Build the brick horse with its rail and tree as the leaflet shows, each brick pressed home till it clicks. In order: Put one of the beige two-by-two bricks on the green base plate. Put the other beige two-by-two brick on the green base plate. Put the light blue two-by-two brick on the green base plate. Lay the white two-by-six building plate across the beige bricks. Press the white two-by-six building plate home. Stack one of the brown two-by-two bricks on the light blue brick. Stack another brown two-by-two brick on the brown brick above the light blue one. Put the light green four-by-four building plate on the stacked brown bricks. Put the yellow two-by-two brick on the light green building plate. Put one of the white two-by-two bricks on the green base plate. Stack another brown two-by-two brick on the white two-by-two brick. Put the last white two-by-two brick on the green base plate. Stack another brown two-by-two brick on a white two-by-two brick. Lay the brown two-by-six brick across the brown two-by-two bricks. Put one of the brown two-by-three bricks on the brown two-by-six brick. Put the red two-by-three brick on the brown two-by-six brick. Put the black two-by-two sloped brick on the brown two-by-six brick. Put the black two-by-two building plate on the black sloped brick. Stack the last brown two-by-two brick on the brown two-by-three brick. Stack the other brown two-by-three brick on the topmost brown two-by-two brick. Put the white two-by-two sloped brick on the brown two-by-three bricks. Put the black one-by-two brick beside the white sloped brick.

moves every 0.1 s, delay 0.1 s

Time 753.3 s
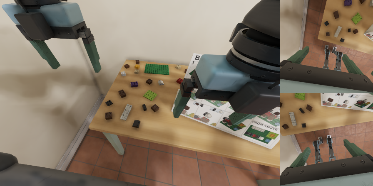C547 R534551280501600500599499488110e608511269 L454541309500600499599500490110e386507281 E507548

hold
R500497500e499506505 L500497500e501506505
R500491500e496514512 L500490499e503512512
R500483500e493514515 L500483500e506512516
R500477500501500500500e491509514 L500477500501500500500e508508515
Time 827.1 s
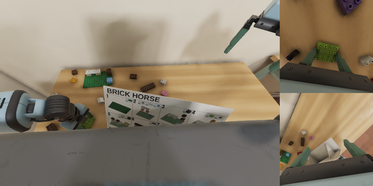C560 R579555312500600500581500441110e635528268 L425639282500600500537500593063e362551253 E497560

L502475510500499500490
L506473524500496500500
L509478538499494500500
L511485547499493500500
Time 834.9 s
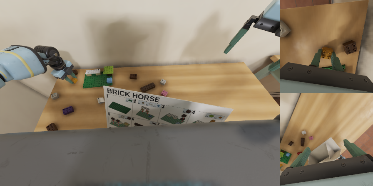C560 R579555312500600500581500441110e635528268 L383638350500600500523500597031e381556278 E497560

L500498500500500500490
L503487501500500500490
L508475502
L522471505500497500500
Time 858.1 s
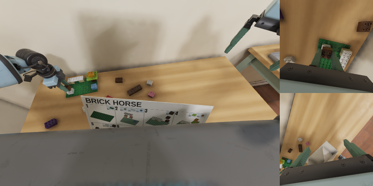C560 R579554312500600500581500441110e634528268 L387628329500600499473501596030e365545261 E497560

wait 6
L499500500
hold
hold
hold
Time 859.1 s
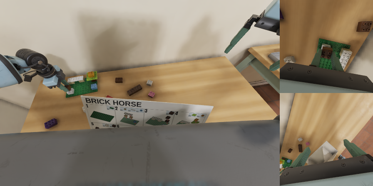C560 R579554312500600500581500441110e635528268 L387628329500600500473500596030e365545260 E497560

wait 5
L501502498
L502504497500501499500
L501504498
L500503499
L500504500
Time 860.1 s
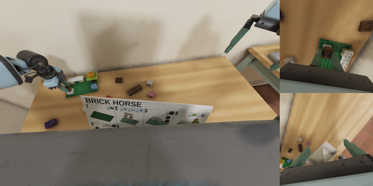C560 R579554312500600500581500441110e635528268 L387629328501600500474501597030e365545260 E497560

L500505500
L500508500
L500511500
L500511499
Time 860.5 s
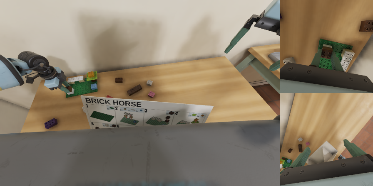C560 R579554312500600500581500441110e634528268 L387631328501600500474501596030e365546261 E497560

L500509499500500500500
L500506499
L500503499
L500502499
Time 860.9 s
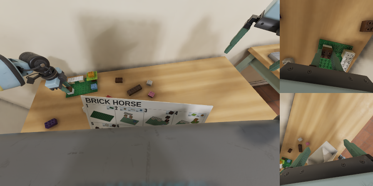C560 R579554312500600500581500441110e634528268 L387631328501600500474500596030e365546261 E497560

hold
hold
L500502500500500500520
hold
hold
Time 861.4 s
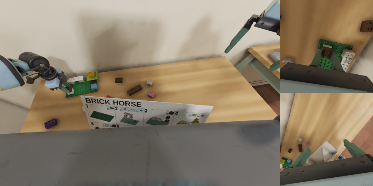C560 R579554312500600500581500441110e634528268 L387631328501600500474500596031e365546260 E497560

L500500500
hold
hold
L502492500
L507479501
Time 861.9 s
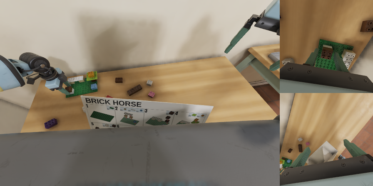C560 R579554312500600500581500441110e634528268 L388632328501600500474500596050e365546260 E497560

L520472502500497499500e501487502
L537475504500494499500e506488510
L549483506500491498500e511493517
L554491506500490498500e515497521
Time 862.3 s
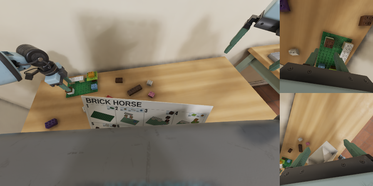C560 R579554312500600500581500441110e635528268 L396622329502600501469500595050e366542262 E497560

L555492507501489498500e519498525
L555494507501489498500e520499524
L555495507501488497500e521500523
L555494507501488497500e524499524
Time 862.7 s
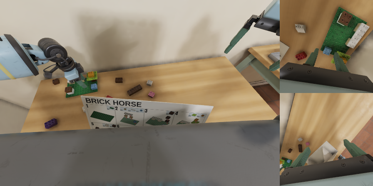C560 R579554312500600500581499441110e635528268 L419618333504600502455500589050e373541272 E497560

L555495506501487497500e527499525
L555494507502487497500
L554494508502487498500
L554495507501487498500
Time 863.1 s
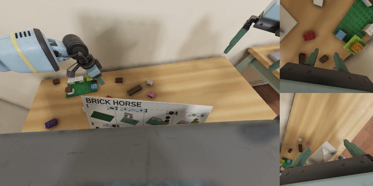C560 R579555312500600500581500441110e635528268 L443616336507600506439500579050e384541283 E497560

L555494507502487497500
L555494507502487497500e537498520
L554494507502487498500e541497519
L554494507502487499500e544498517
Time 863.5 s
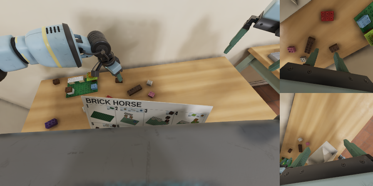C560 R579555312500600500581499441110e635528268 L467613340509599510424501566050e400541293 E497560

L555494508502488498500e546499515
L554495507502489498500
L554494507503489499500
L554493507503490499500
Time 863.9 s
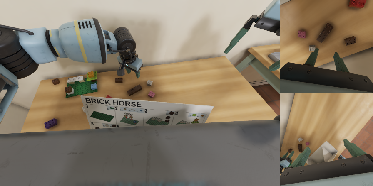C560 R579554312500600499581499441110e634528268 L490611344509599514414501551050e419541299 E497560

L549495506502491499500
L538496505501494499500
L524498504501496499500
L510499502
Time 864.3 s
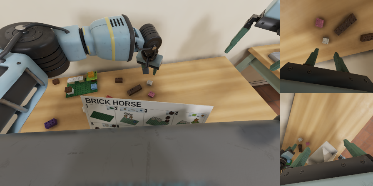C560 R579554312500600500581500441110e634528268 L510608347508598518408500539050e439541301 E497560

hold
hold
hold
Le502493500
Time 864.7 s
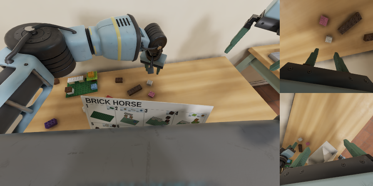C560 R579554312500600500581500441110e635528268 L513608348508598519407500538050e442541301 E497560

Le503483499
L500500500e507478499
L500501499e508477498
Le510476497
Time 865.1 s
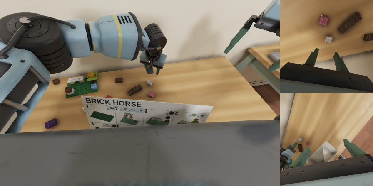C560 R579554312500600500581500441110e635528268 L513609348508598519407500538050e443536301 E497560

Le512476496
Le512480496
Le512483496
hold
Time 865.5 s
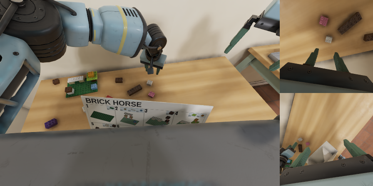C560 R579554312500600500581500441110e634528268 L513608348508598519407501538050e448526299 E497560

hold
hold
hold
L500510500500500501500
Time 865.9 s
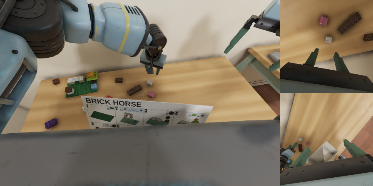C560 R579554312500600500581500441110e635528268 L513608348508598519407501538050e449523299 E497560

L500521501
L500531501e502526504
L500534501e502529504
L500532501e501527502
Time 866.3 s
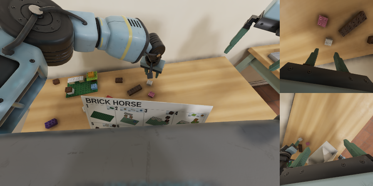C560 R579555312500600500581500441110e634528268 L513618348507598518407500538050e450530300 E497560

L500526500500500500500e499524501
L500518500e500518501
L500512500
hold
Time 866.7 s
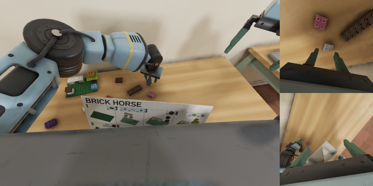C560 R579554312500600500581500441110e635528268 L513628348507598518407500538050e451540300 E497560

hold
hold
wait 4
L496510501
L494520502500499500500
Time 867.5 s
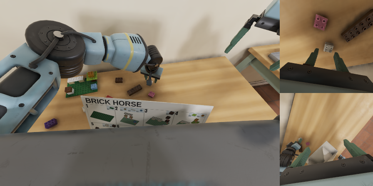C560 R579554312500600500581500441110e635528268 L513629348507598519407500538050e451540300 E497560

L495522501
L499516501
L500510500e500511499
hold
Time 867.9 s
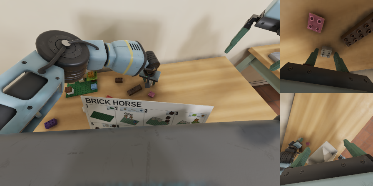C560 R579554312500600500581500441110e635528268 L511636348507598518407500537050e451546300 E497560

hold
hold
L500500500500500500460
L500500500500500500460
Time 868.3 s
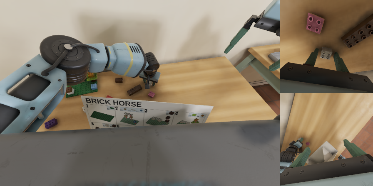C560 R579554312500600500581500441110e635528268 L511638348507598519407500537050e451548300 E497560

L500500500500500500460
hold
L500497500
L499484500
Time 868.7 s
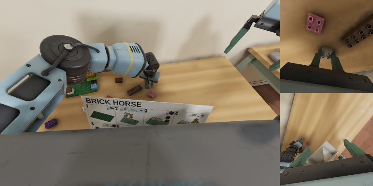C560 R579554312500600500581500441110e635528268 L511638348507598519407500537031e451548300 E497560

L496471500500499500500
L482466498500497500500
L467469495499494500500
L454480494499492500500
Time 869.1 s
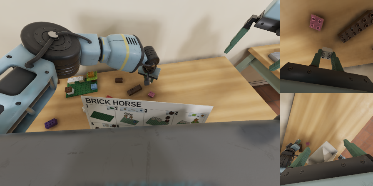C560 R579554312500600500581500441110e634528268 L508628348506598519406499535030e446539301 E497560

L448492494499492500500
L446500493500492500500
L446503493500491500500e459486494
L446503493499490500500e459491492
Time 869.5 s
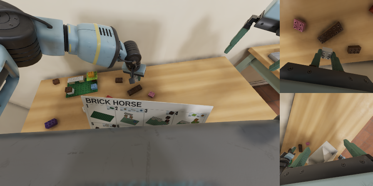C560 R579554312500600500581500441110e635528268 L487622345505598519403500524030e427530300 E497560

L446502494499490500500e453500489
L446503494500490500500e454503487
L446504493500490500500e454507484
L446503493500490501500e455507481
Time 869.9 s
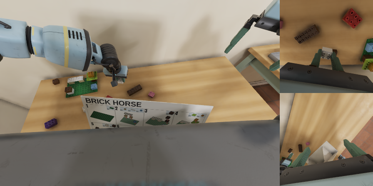C560 R579554312500600500581500441110e635528268 L464624341502598520400501509030e408529295 E497560

L446503493500490501500e458506479
L447503494500491500500e458511476
L446503494500491500500e460511474
L446503494500491500500e466505474
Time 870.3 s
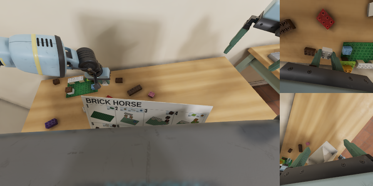C560 R579555312500600500581500441110e634528268 L441625338499598520400500495030e389533286 E497560

L446502494500491500500e469504473
L447504493500491500500e469510470
L448506493500492500500e472512470
L455511495500493500500
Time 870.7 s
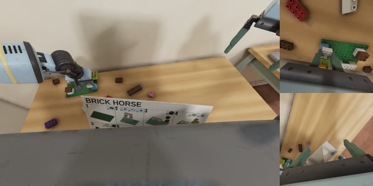C560 R579555312500600500581500441110e634528268 L418627334497598519402500481030e374536273 E497560

L466517496500495501500
L481515498500497501500
L494510499
hold
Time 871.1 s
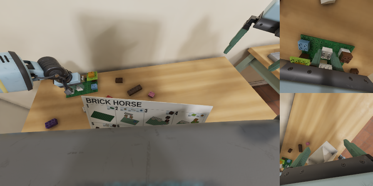C560 R579555312500600500581500441110e635528268 L403632332495598519404500474030e369540266 E497560

hold
L500500500
hold
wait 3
L501502501
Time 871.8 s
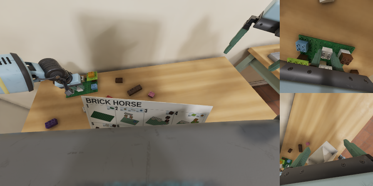C560 R579555312500600500581500441110e635528268 L402634332495598519404500473030e369541266 E497560

L501504501
L501505501
L500504500
L500503500
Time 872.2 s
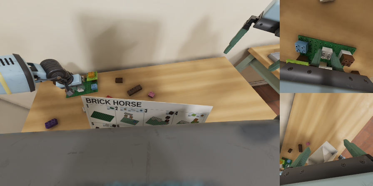C560 R579555312500600500581500441110e635528268 L403635332495598519404500473030e369541267 E497560

L500504500
L500508501
L500511501
L500511501499500500500
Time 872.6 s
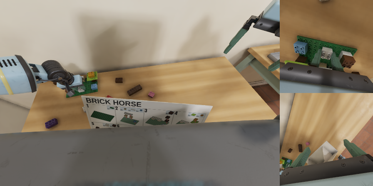C560 R579555313500600500581500441110e634528268 L403637333494598519404500473031e369542267 E497560

L500509500
L500506500
L500503499
L500502499
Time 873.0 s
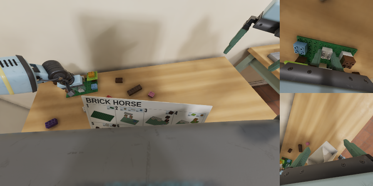C560 R579555313500600500581500441110e634528268 L403637333494598519404500473030e370542268 E497560

hold
hold
L500502499500500500520
hold
hold
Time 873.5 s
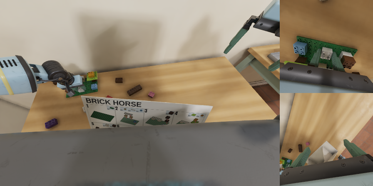C560 R579555312500600500581500441110e635528268 L403637332494598519404500473043e370542267 E497560

hold
L500492500
L500478500499501500500e498488498
L500470500499506500500
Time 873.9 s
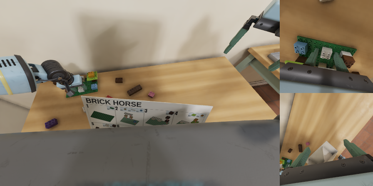C560 R579555312500600500581500441110e635528268 L403635332494598519404500473050e369542267 E497560

L501472499498513500500
L500476499497517500500
L501479500497518500500
L500481499497518500500
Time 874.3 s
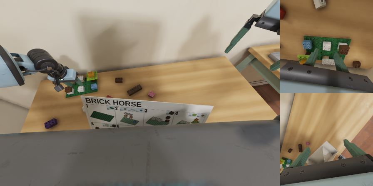C560 R579554312500600500581500441110e635528268 L403623332498599516400499493050e367536264 E497560

L499481499497518500500
L498482498496518500500
L496483498496519501500
L493485497497519501500e498493496
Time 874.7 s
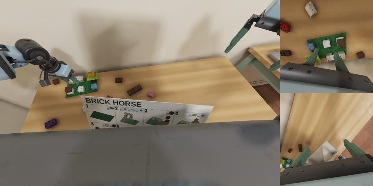C560 R579554312500600500581500441110e635528268 L402614331502599511402500520050e366533262 E497560

L491486497497518501500e497493494
L489488496497518501500e498495496
L487492495497518502500
L486495495498518502500
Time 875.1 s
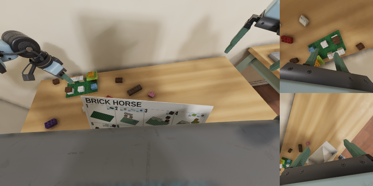C560 R579554312500600500581500441110e634528268 L398609329503600506411500546050e366531260 E497560

L485498495498519502500
L485500495497519502500
L485502495497518502500
L485503495498518502500
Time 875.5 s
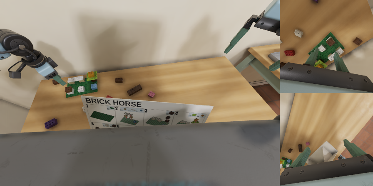C560 R579554312500600500581500441110e635528268 L392608327501600502427500568050e364531258 E497560

L485504495498518503500
L485505496498518503500
L485505497499518503500
L484505498499518503500e499499499
